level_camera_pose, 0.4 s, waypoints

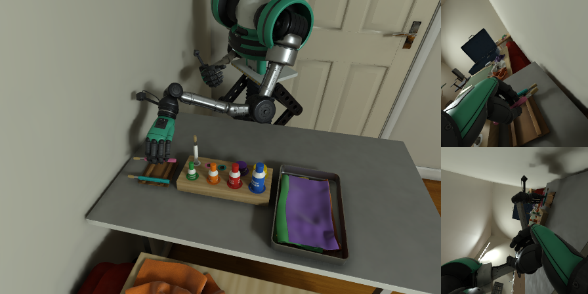R 5 434 1071, 69 -48 -53, -54 14 -83, 18, tips 15 30 125, 21 63 125, 4 63 125, -13 63 121, -28 66 110. L -208 573 672, -13 97 -21, 16 23 96, 8, tips 16 -35 124, 21 -59 126, 4 -57 125, -13 -55 122, -27 -55 109. Base. Camera 630, 1 61 79, 100 -1 0
R501609518569452447446514417018t500500500i500500500m500500500r500500500l500500500 L448643418487597479516523596008t500500500i500500500m500500500r500500500l500500500 B500500500

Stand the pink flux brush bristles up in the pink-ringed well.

Rr500499500l500499500 L457634430457583464491536593000t500488496i499509497m500503499r500502499
